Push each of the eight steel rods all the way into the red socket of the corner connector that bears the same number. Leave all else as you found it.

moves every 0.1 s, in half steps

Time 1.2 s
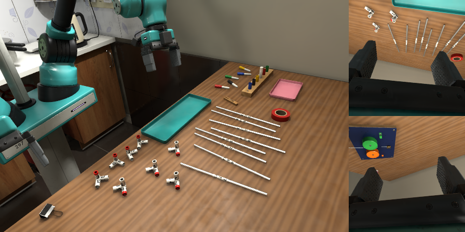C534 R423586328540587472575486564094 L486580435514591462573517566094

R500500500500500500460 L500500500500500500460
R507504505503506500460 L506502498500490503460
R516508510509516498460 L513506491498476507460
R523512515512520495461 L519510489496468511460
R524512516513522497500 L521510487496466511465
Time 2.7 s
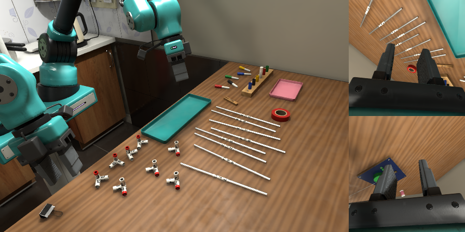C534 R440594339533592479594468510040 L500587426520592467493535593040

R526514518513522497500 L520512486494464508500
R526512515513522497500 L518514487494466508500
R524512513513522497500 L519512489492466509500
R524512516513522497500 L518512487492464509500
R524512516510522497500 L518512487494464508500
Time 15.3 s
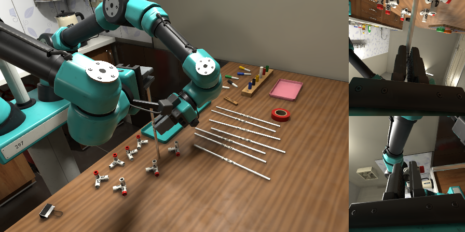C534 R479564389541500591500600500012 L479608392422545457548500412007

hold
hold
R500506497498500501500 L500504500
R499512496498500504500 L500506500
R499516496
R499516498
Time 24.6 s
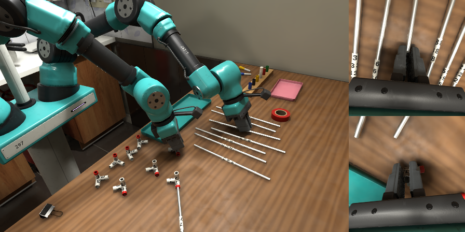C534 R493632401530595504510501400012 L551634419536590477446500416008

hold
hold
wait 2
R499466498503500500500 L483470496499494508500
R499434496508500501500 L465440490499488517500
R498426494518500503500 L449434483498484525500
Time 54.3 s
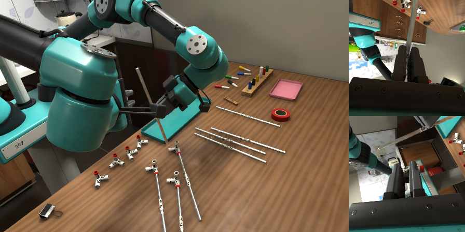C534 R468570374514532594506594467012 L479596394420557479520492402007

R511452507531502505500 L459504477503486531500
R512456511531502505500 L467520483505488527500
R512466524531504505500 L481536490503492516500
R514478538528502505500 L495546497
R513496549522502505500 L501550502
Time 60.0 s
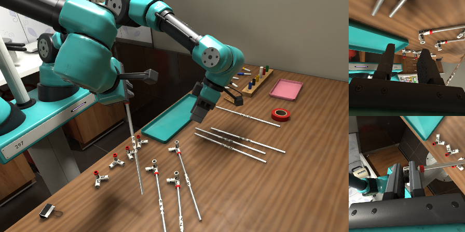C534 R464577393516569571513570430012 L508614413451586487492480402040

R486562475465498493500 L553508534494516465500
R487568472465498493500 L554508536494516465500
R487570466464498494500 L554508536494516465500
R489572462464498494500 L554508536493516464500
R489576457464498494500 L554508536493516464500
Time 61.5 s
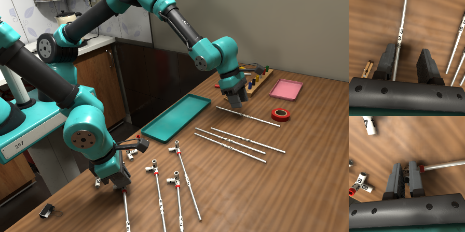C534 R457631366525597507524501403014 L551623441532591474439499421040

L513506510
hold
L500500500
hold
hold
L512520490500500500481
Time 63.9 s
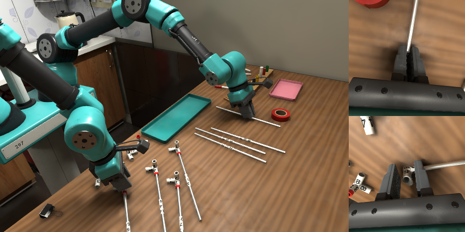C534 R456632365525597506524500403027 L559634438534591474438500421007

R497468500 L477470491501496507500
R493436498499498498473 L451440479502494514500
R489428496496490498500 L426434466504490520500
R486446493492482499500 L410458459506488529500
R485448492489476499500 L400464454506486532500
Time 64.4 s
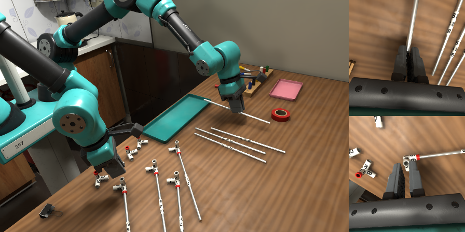C534 R454619364525597505530497405007 L545623432522595478444494417007

R485448492487476500500 L400466454506486532500
R486448493487476500500 L402466452506486532500
R486450493489476499500 L400466451506484535500
R484452493490476501500 L402466450506484535500
R484450493488476502500 L402464450506486535500
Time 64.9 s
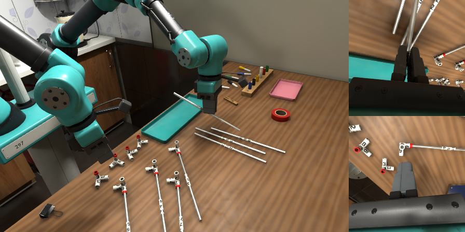C534 R450605362525597500551487415000 L518614419496599485460484409007

R485450492487476500500 L403466448506486535500
R485448492489476499500 L402464447506484535500
R486450493489476499500 L406468448506484535500
R486450493489476499500 L408468447506484537500
R485450492489476499500 L411470447506484537500
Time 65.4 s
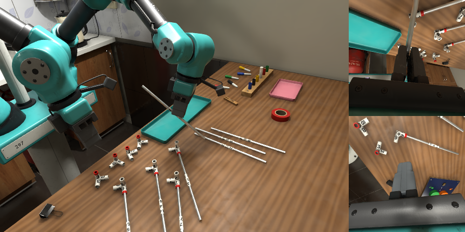C534 R446591360526596495569478431000 L492605405467594488480480404007

R487450490489476499500 L412470449506484535500
R485448492487476500500 L411472447507484536500
R486448493487476500500 L413474448506484537500
R486448493488476502500 L415476449504484536500
R486450493490476501500 L418476449504484536500
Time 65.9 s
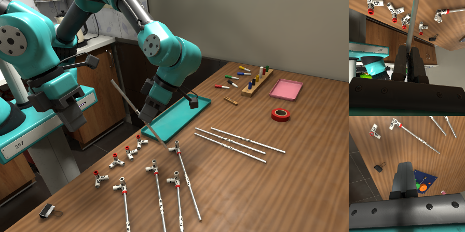C534 R443578358528596491582471450000 L472599393443581486499482402007

R485450492489476499500 L420480452506484537500
R485450492489476499500 L419482451506484537500
R485450492489476499500 L420484452506484535500
R485450492489476499500 L423484453506484535500
R484450493487476500500 L421488454506484537500
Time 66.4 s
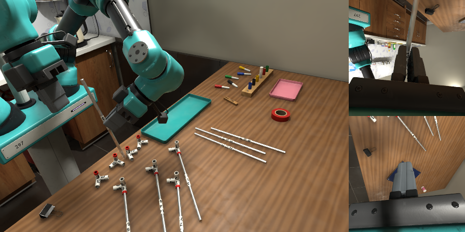C534 R438563356531594487591467475000 L448594379421558479520492402007

R482452491490478501500 L427496457506486535500
R473462486494486500500 L447514469502488524500
R469474485 L470528483502494514500
R478486490 L489522493
L497508497
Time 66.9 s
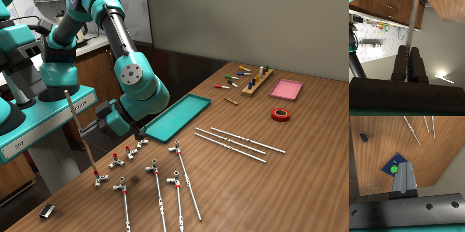C534 R432554353533593486593465487000 L436597372413543474528500404007

hold
hold
R505506527503500510500 L498502501498498501500
R508512553508500519500 L497504503
R510514565510500521500 L498506504
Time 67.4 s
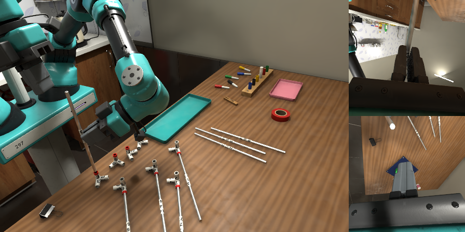C534 R433556360524596489596474485000 L436598373414543473529499404007

R508512562510500521500 L498506501
R508516559510498521500 L500506500
R506522550508500519500 L500506500
R504530533505500512500 L500506500
R503534513504500505500 L500508500
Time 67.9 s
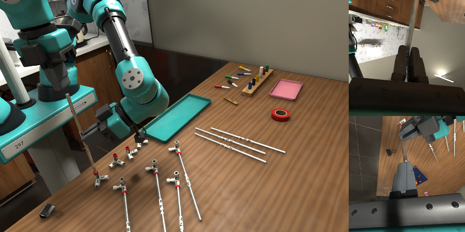C534 R435562373510599496598490484000 L436600373414543473529499404007

R501524504
hold
L500500500
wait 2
R500508500 L500504500
R500518500 L500508500
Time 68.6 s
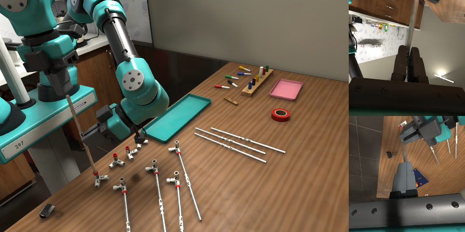C534 R435565373509599497598490484000 L436601373414542473529499404007

R502524499 L500510500
R499522498 L500512500
R499520498 L500514500
R500520500 L500508500
R501522502 L500508500
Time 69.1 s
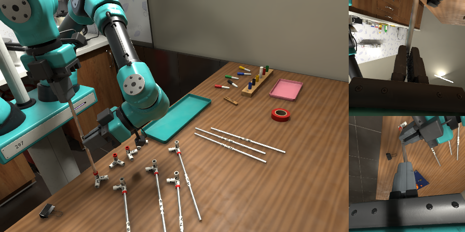C534 R435569373510599497598490484000 L436603373414542473529499404007

R500524500 L500508500
R500520500
hold
hold
R500486500
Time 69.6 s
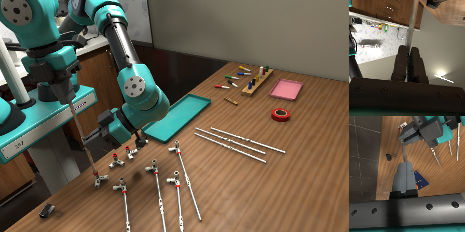C534 R435570373510599497598490484000 L436604373413542473529499404007

R500460500 L500502500499502498517
R500462500
hold
hold
hold
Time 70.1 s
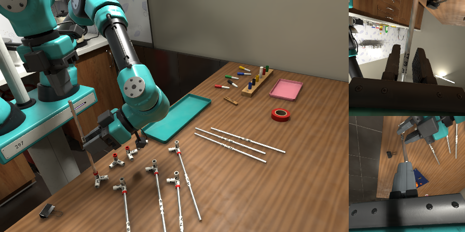C534 R435564373509599497598490484000 L436604373414543474529499404024

hold
hold
R499486490498510488500 L529496509
R499474480499522477500 L560494518500500497516
R495470475499528472500 L573502524498506486500
R495472475499526472500 L570512527498512473500
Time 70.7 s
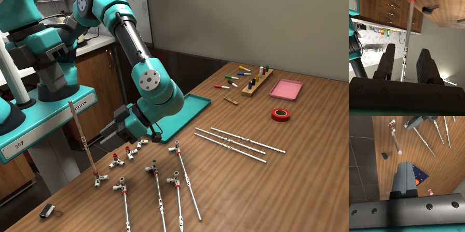C534 R434559369525597493592474469000 L448604377416549476525496403040

R496470477501520476500 L566514525496514467500
R496472477501516483500 L569514525494516465500
R495484485499508490500 L570514527496516464500
L572514526494514463500
R500500500500500500500 L570514524494514463500
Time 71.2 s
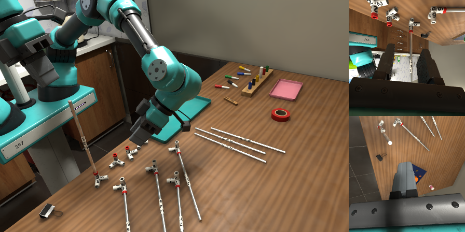C534 R434555365535593490585464461000 L467608384433573483509485402040

L573512524494516463500
L570512524496516464500
L572512526496516464500
L572512526496516464500
L573512524494516463500
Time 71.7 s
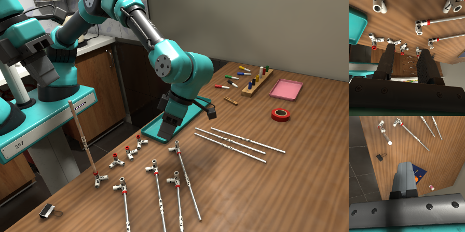C534 R434555365534593491585465461000 L487611391458590488489481402040

L573512524493516464500
L573512524494516465500
L572510523496516464500
L572510523494516463500
L573510524494514463500
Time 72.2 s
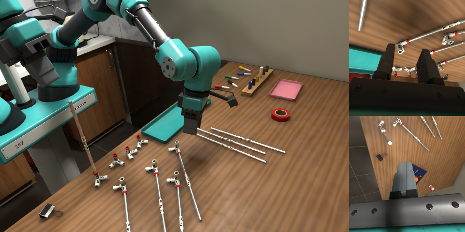C534 R434555365534593491585465461000 L506614397487598486468483407040

L576510525494516463500
L575508523494516463500
L572510523493514464500
L572512523493516464500
L575512523494516463500
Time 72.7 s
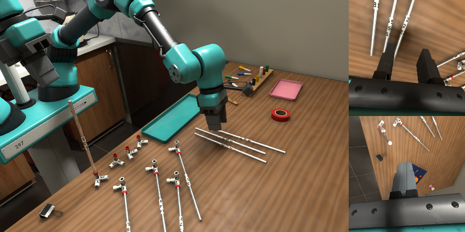C534 R434555365534593491585465461000 L527617404517597481451491413040

L571516521496516464500
L568522521494514465500
L565528521495510475500
L558530519497506487500
L536522511
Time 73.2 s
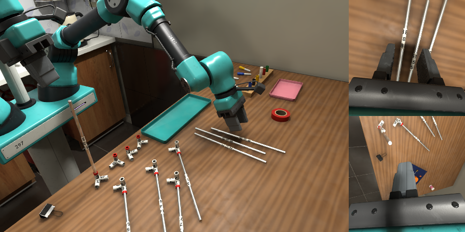C534 R434555365534593491585465461000 L544623409535590475442500418040

hold
hold
hold
L515520490500500500481
L527538479502500499500
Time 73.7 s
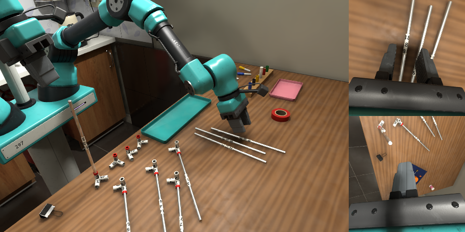C534 R434555365534593491585465461000 L546626408536590475442500418031

L526540481
L517524489
L510522494
L508522494
L507516496
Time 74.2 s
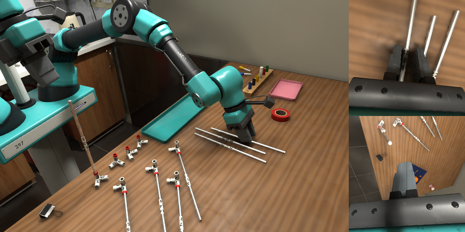C534 R434555365534593491585465461000 L550633405536590475442501418021

L506512498
hold
hold
L500502500500500500479
hold
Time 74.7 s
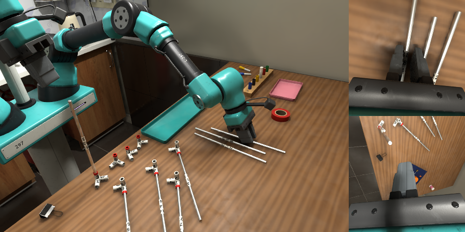C534 R434555365534593491585465461000 L550634404536590475442501419011

hold
hold
hold
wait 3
L477468498501496507500
L451436495504494517500
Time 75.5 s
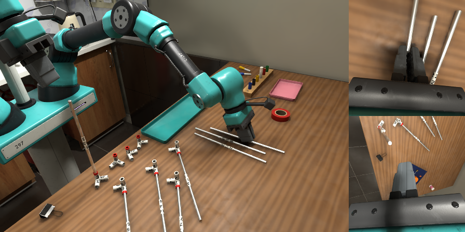C534 R434555365534593491585465461000 L549632405534591476443500418007

L426432490508492525500
L409452488509488532500
L400456488509488535500
L400458488510488536500
L403460485510488536500
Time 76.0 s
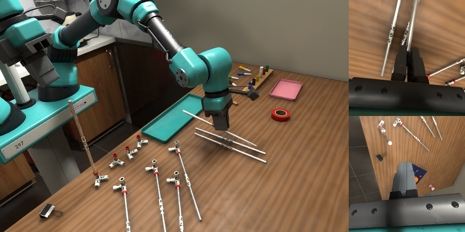C534 R434555365534593491585465461000 L525618402510598485453492412007

L406460485510488536500
L409460486508488538500
L409462486508488538500
L415464486510488536500
L416464485510488536500
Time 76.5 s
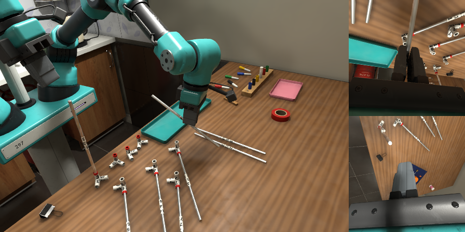C534 R434555365534593491585465461000 L501608398479597493467486406007

L419466485510488536500
L417466486510488536500
L420470486510488536500
L422470485508486538500
L425472485508488538500
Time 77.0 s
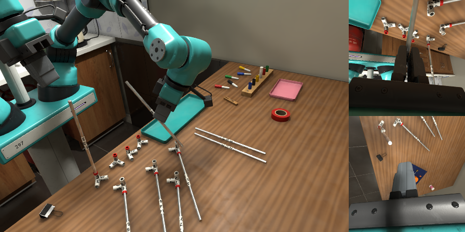C534 R434555365534593491585465461000 L480600395449586497483487402007

L425474485508488538500
L426478487510488536500
L429480487510488536500
L430482489508488538500
L430484489508488538500
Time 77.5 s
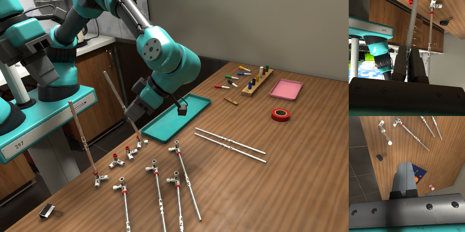C534 R434555365534593491585465461000 L460595392424565496498492400007

L431486490509488535500
L437492491509488535500
L452510493506490526500
L472530495503494516500
L489522499
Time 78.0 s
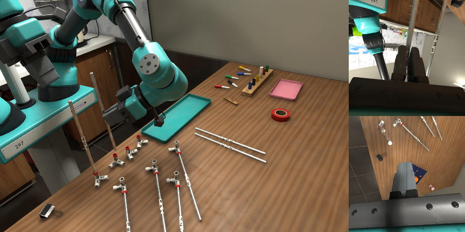C534 R434555365534593491585465461000 L446596390411545492508499400007

L497508500
hold
hold
R514506532502500509500 L500502500501500502500
R529512562506500519500 L499506498
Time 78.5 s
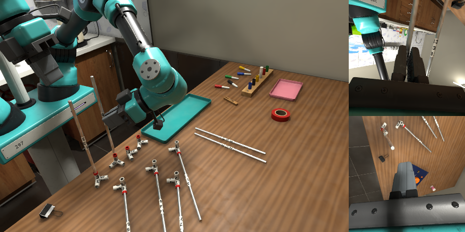C534 R435555367532594491586467461000 L446597389411544492509500400007

R536516577505500522500 L500508500
R532516575507500520500 L499506498
R532518575508500522500 L500506500
R531522568507500520500 L500506500
R522532547503500513500 L501508502
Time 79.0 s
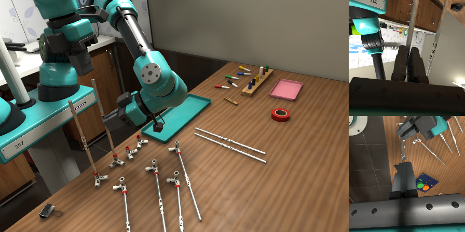C534 R444560387513599497590487459000 L446599389410544492509500400007

R511538522502500506500 L500508500
R502526506
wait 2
L500500500
hold
R500508500 L500504500
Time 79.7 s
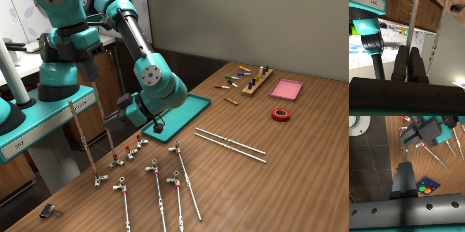C534 R445565390510599498591490459000 L446600389410544492509500400007

R500516500 L500508500
R500520500 L500512500
R500518500 L500514500
R500520500 L500512500
R500520500 L500508500
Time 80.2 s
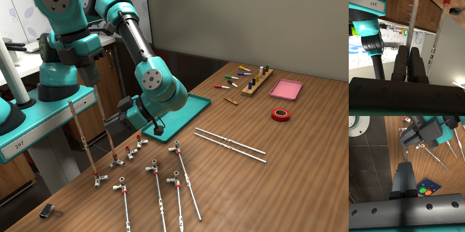C534 R445569390511599498591489459000 L446603389410544492509500400007

R500522500 L500508500
R500524500 L500508500
hold
hold
R500486500
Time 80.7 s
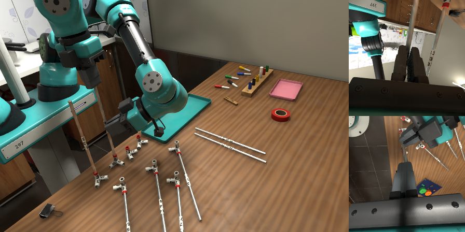C534 R445570390511599498591489459000 L446604389410544492509500400007

R500460500 L500502500500500500517
R500462500
hold
hold
hold
hold
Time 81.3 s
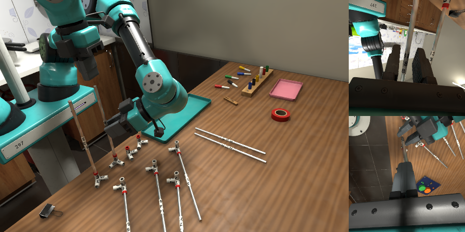C534 R445564390510599498591490459000 L446604389410544492509500400024

R505488475495488491500 L531496502
R510476450490478479500 L561496506500502497516
R512470437488474473500 L566504510495506485500
R512470440489474475500 L557512509492510472500
R512470440490478479500 L556516510491514465500
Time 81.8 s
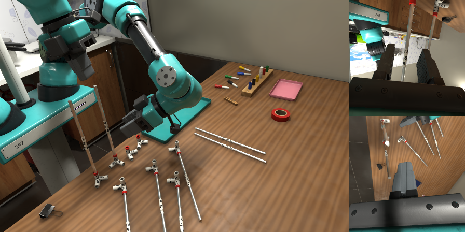C534 R447558378527596494593472477000 L459605391415552494505496400040

R510472444491484484500 L557516512490514464500
R507482465495492491500 L557516512489514465500
R502494487 L557516509489514465500
L557516509490514464500
L556514510490514464500
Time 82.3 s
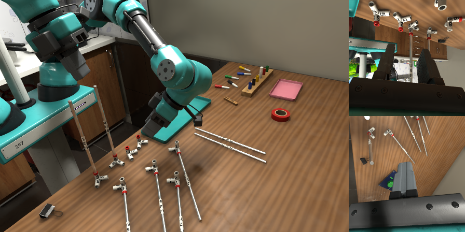C534 R449555370535593493592465486000 L474609394436577498489488401040

L557512509490514464500
L559512510490514464500
L559514510490514464500
L560514509489514462500
L559512508489514462500
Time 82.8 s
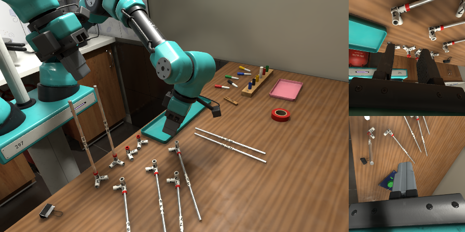C534 R449555370535593493592465486000 L490613397464593496471485405040

L559510508490514464500
L557512509489514465500
L557512509489514465500
L559512508490512464500
L559512508490512464500
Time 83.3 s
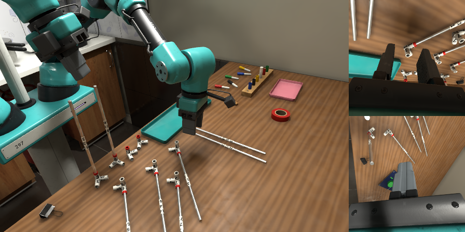C534 R449555370535593493592465486000 L506616399494599489455488411040

L559514508489514465500
L556516507489514465500
L556518507490514464500
L556520507490514464500
L552522506490512469500
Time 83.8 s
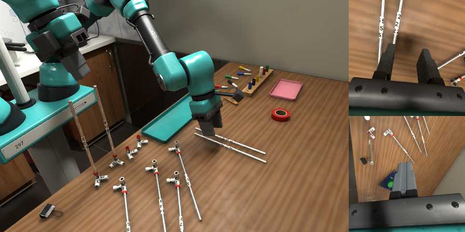C534 R449555370535593493592465486000 L522620401524595479441497419040

L545524506492508478500
L527516504495506485500
L508504501498502494500
hold
hold
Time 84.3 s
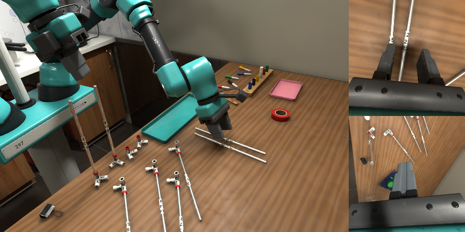C534 R449555370535593493592465486000 L528623401533591474438500422040

L515522490500500500481
L527540479
L523542481
L514524488
L510520494
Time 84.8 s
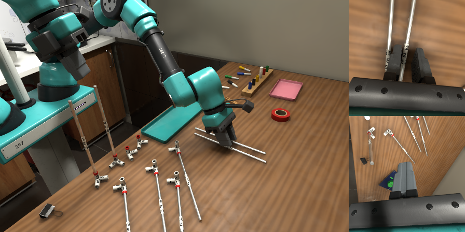C534 R449555370535593493592465486000 L533630398533591474438500422021

L509520495
L507516496
L505512496
hold
hold
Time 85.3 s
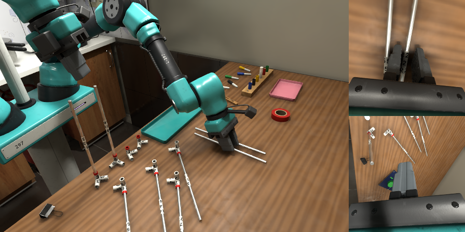C534 R449555370535593493592465486000 L534634397533591474438500422021

L500502500500500500479
hold
hold
hold
hold
